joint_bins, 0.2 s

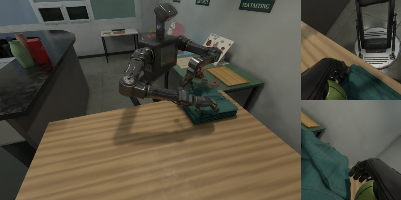R joints 83 59 -99 102 118 -18 -39, 526 -142 914, 24 35 -91, 50 75 42, 60, tips 15 9 124, 21 84 125, 4 84 125, -12 85 122, -28 86 109. L joints 84 4 -84 98 97 -93 -50, 337 -49 921, 30 32 -90, 75 51 43, 62, tips 15 -8 124, 21 -85 125, 4 -85 126, -13 -85 122, -27 -88 109. Torso joints 384. Base. Camera 718 -814 1488, -55 55 -63, 72 70 -3

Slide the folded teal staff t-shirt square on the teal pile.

128 128 128 128 128 128 128 159 128 128 128 128 128 128 128 128 128 128 128 128 128 128 128 128 128 128 128 128 128 127 163 128 128 128 128 128 128 128 128 128 128 128 128 128 128 128 128 128 128 128
